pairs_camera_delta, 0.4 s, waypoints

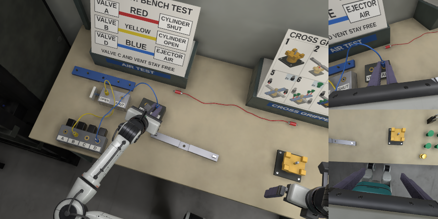R 388 290 860, -1 34 94, 92 37 -13, 128. L -32 -6 1157, 33 -33 89, 88 45 -16, 15. Base. Camera 2024, 1 -34 -94

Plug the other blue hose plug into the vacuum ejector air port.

L: position x=+0 y=+5 z=+15 grip=-15 | base forward=+0 left=+0 turn_left=+0.0
